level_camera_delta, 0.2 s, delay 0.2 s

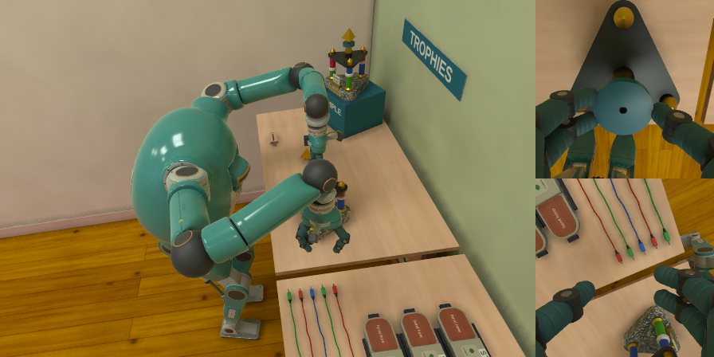R 51 750 573, 1 100 1, -96 1 29, 50, tips 0 -34 146, 12 33 147, -12 33 147. L 75 800 925, 0 100 0, 3 0 -100, 43, tips 0 30 145, 12 -30 147, -12 -30 146. Base. Camera 1056, -8 66 74, 99 11 0

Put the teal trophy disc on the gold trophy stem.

R500500500500500500499t500500500i500500500m500500500 L502511500500500500485t500487497i500511498m500510498 B500500500
